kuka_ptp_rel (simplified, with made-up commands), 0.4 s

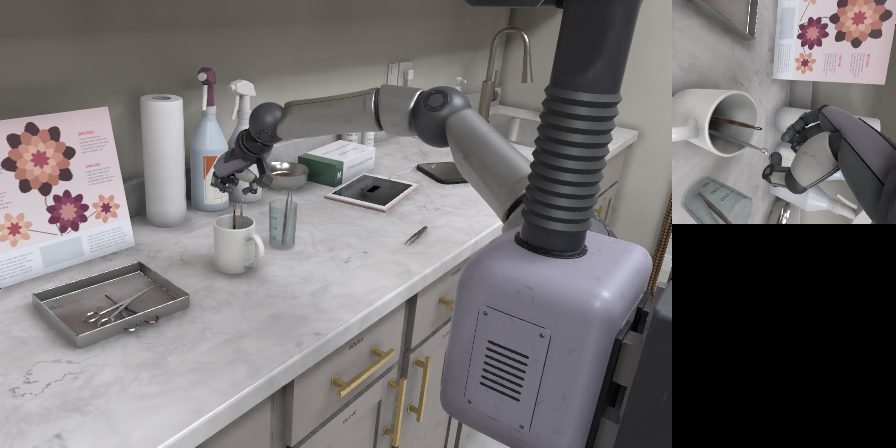R joints 120 22 39 60 -78 -41 -2, 703 -215 145, 17 -51 -84, 89 44 -9, 9, tips 15 24 91, 14 55 92, 5 36 62, -9 34 55. Torso joints 790. Camera -106 578 558, 54 -75 -38, -79 -61 6

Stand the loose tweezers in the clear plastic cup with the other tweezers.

PTP_REL {A1 11.23, A2 2.62, A3 -4.36, A4 7.66, A5 -3.44, A6 -10.58, A7 15.92}
GRIP(9.3)
